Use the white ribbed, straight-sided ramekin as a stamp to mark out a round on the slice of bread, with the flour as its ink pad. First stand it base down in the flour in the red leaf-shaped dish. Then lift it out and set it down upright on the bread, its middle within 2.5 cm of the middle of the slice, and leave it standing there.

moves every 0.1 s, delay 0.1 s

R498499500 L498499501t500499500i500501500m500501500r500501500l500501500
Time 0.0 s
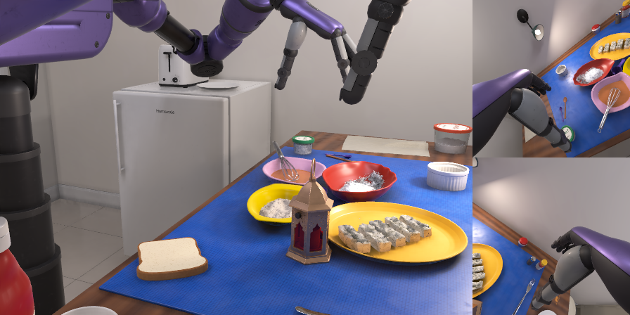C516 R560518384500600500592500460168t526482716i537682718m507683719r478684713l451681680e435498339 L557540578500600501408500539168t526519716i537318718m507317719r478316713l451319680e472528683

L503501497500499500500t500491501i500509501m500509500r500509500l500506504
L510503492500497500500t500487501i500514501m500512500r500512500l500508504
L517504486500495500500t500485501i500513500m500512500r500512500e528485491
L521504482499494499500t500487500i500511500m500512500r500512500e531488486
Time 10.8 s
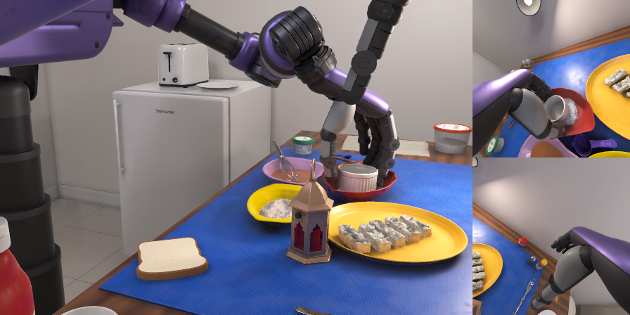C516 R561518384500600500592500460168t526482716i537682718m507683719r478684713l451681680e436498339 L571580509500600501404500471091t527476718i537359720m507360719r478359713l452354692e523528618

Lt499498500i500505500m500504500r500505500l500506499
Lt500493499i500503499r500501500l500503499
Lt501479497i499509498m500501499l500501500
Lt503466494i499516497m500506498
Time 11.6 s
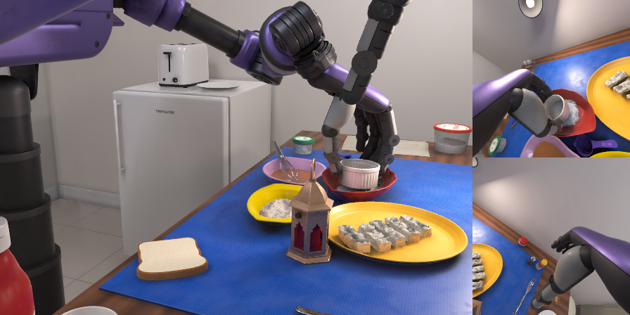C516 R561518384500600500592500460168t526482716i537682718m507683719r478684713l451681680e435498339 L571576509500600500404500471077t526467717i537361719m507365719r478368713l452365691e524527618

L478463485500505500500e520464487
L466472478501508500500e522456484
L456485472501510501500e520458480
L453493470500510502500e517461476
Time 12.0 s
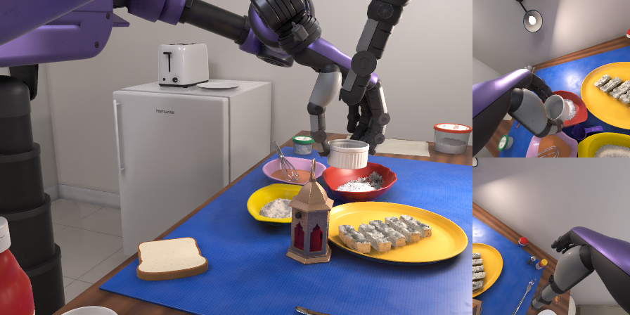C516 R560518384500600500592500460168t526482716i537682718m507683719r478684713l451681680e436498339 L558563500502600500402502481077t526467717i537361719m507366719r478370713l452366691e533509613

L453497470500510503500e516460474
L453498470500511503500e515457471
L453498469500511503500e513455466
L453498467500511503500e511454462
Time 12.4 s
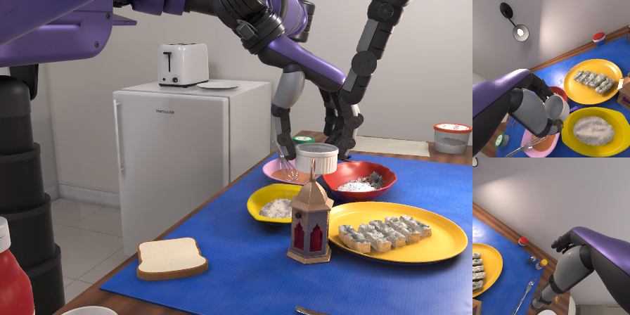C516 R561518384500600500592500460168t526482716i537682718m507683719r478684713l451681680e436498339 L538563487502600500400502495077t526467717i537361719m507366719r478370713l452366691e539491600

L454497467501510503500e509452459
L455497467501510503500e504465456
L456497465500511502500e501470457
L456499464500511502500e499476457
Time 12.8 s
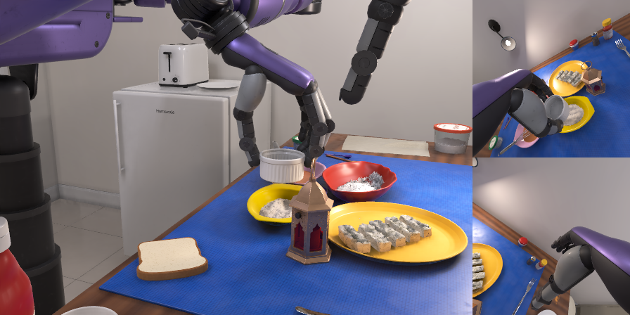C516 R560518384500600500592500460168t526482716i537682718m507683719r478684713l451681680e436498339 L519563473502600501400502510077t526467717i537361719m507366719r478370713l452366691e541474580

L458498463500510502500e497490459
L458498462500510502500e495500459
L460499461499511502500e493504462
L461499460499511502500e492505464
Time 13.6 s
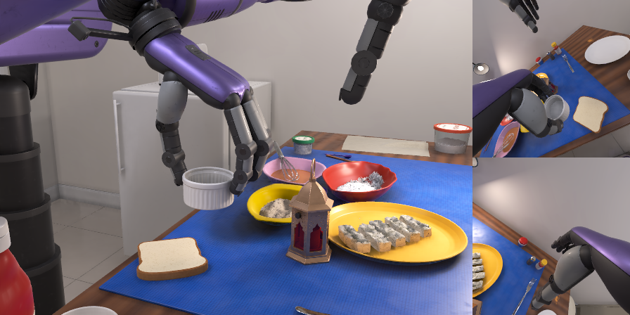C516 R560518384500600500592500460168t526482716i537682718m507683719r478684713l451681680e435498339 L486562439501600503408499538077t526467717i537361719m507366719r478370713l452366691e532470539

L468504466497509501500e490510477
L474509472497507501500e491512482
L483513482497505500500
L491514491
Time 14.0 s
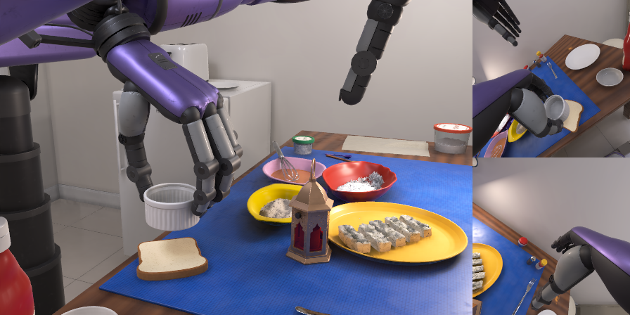C516 R560518384500600500592500460168t526482716i537682718m507683719r478684713l451681680e436498339 L476566427501600503412500548077t526467717i537361719m507366719r478370713l452366691e526472526

L496511498
hold
hold
L499499501
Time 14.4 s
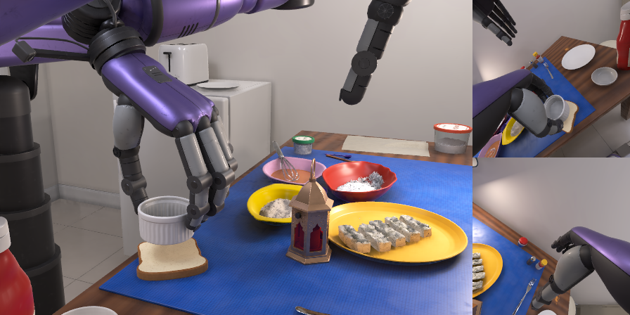C516 R561518384500600500592500460168t526482716i537682718m507683719r478684713l451681680e435498339 L475569426501600501412500548077t526467717i537361719m507366719r478370713l452366691e526475526

L500507502
L501515504
L500519504e504511508
L499517503
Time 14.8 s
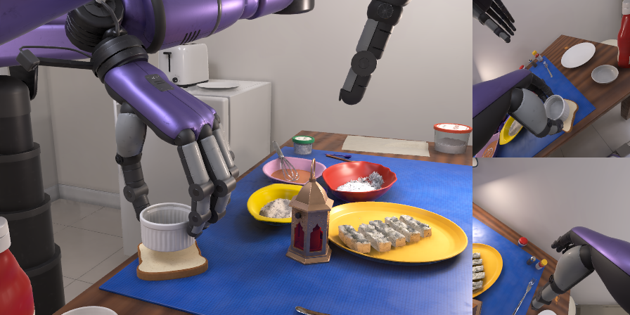C516 R561518384500600500592500460168t526482716i537682718m507683719r478684713l451681680e435498339 L475574427501600501412500548077t526467717i537361719m507366719r478370713l452366691e527477527

L499512501
L499507500500500500500
L499503500
hold
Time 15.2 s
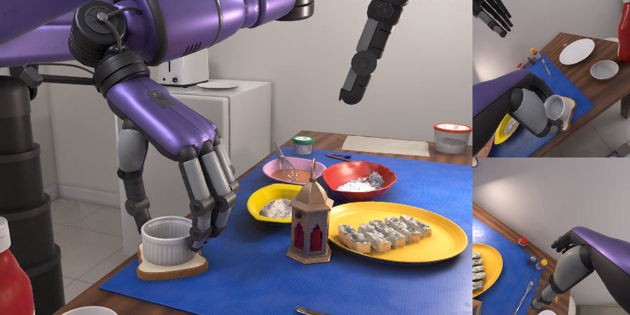C516 R561518384500600500592500460168t526482716i537682718m507683719r478684713l451681680e436498339 L475579427500600500413500548077t526467717i537361719m507366719r478370713l452366691e527480527

hold
Lt501484498i500512499m500505499
L499499501t500501500i500501500m500501500
Lt500501500i500499500m500499500r500498500l500498500
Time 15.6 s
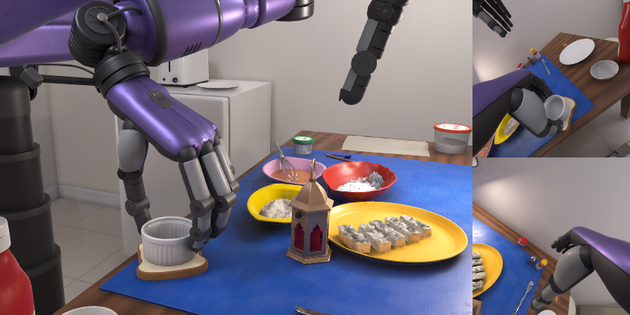C516 R560518384500600500592500460168t526482716i537682718m507683719r478684713l451681680e436498339 L475579427500600500412500548079t526469718i537361719m507366719r478370713l452366691e527480527

L499498500t500502500i500497500m500497500r500497500l500497500
L498498500t500502500i500496500m500496500r500495500l500495500
Lt500510500i500492500m500492500r500488500l500488500
L499498501t500519500i500485500m500485500r500480500l500481500
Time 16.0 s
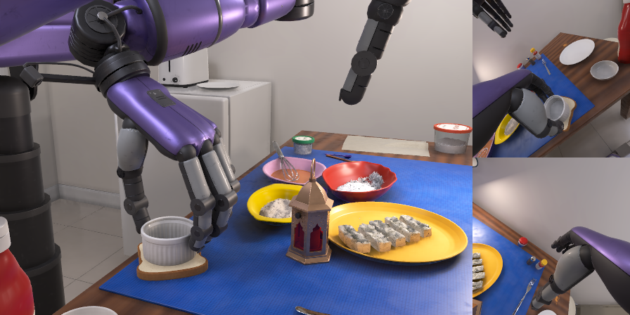C516 R560518384500600500592500460168t526482716i537682718m507683719r478684713l451681680e436498339 L475579427500600500412500548089t526473718i537356719m507361719r478363713l452359691e527480527

L499496501t500519500i500485500m500483500r500479500l500481498
L499491500i500492500r500487500
L499483500i500499500
L499473500i500502500l501500500e505486508
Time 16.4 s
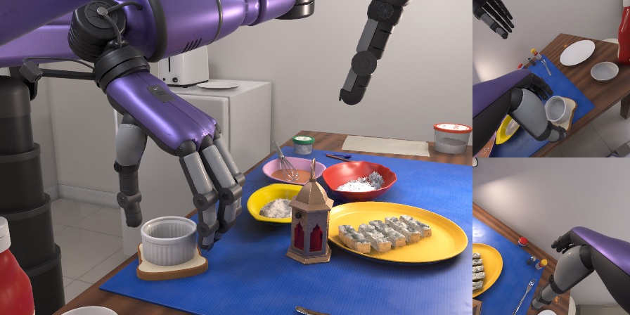C516 R561518384500600500592500460168t526482716i537682718m507683719r478684713l451681680e436498339 L475576427500600500412500548122t526492718i537342720m507344719r478343713l452341690e527480528

L499465500l500499500e505481508
L498459500e504479507
L498459500e503480506
L499464500l500501500e504483508
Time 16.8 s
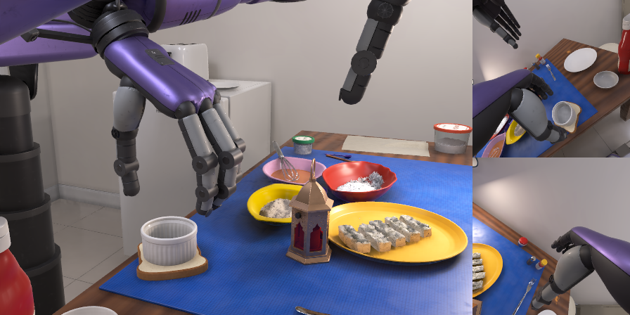C516 R560518384500600500592500460168t526482716i537682718m507683719r478684713l451681680e435498339 L475561427500600500412500548122t526492718i537344720m507344719r478343713l452339689e528471529

L498470500e504487508
L498478500
L499485500l500501501
L499493500l501502501
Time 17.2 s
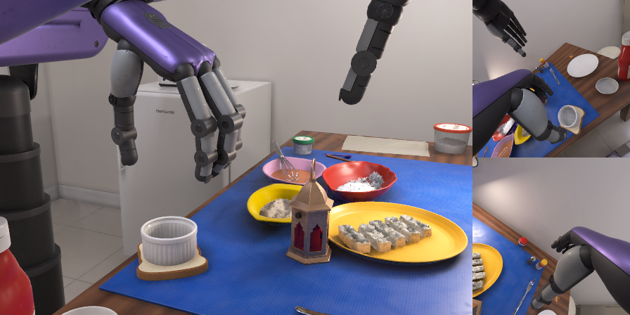C516 R560518384500600500592500460168t526482716i537682718m507683719r478684713l451681680e435498339 L475549427500600500412500548122t526492718i537344720m507344719r478343713l452340690e528463529

Ll500500501
Ll500499500
hold
hold
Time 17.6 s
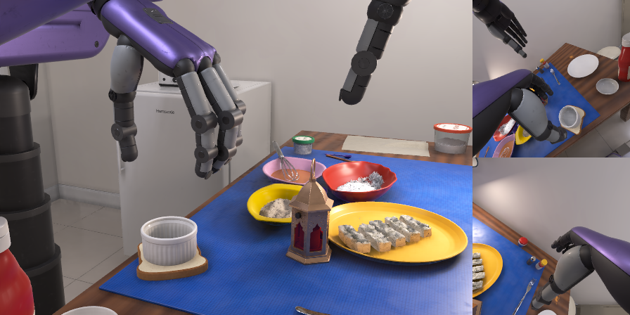C516 R560518384500600500592500460168t526482716i537682718m507683719r478684713l451681680e435498339 L475548427500600501412500548122t526492718i537344720m507344719r478343713l452341690e528463529

hold
hold
hold
hold
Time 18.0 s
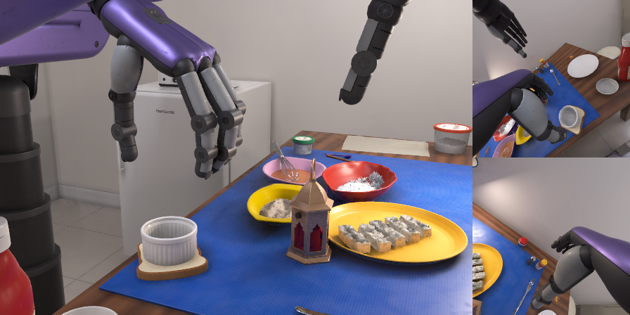C516 R560518384500600500592500460168t526482716i537682718m507683719r478684713l451681680e435498339 L475548427500600501412500548122t526492718i537344720m507344719r478343713l452340690e528463529

hold
hold
hold
hold
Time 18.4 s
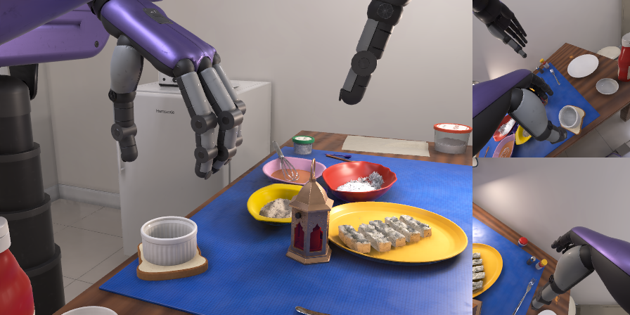C516 R560518384500600500592500460168t526482716i537682718m507683719r478684713l451681680e435498339 L475548427500600501412500548122t526492718i537344720m507344719r478343713l452340690e528463529

hold
hold
hold
hold
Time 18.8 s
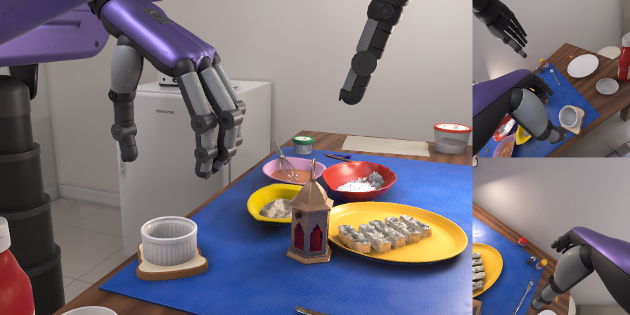C516 R560518384500600500592500460168t526482716i537682718m507683719r478684713l451681680e435498339 L475548427500600501412500548122t526492718i537344720m507344719r478343713l452340690e528463529

hold
hold
hold
hold
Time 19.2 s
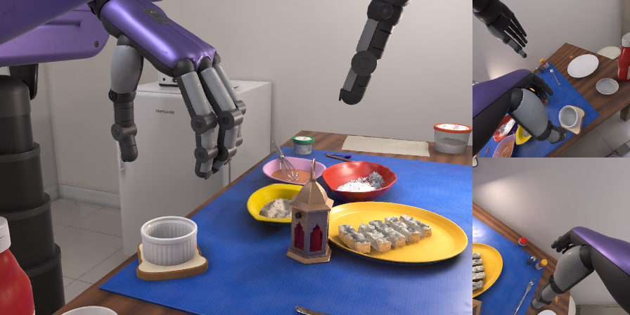C516 R560518384500600500592500460168t526482716i537682718m507683719r478684713l451681680e435498339 L475548427500600501412500548122t526492718i537344720m507344719r478343713l452340690e528463529

done
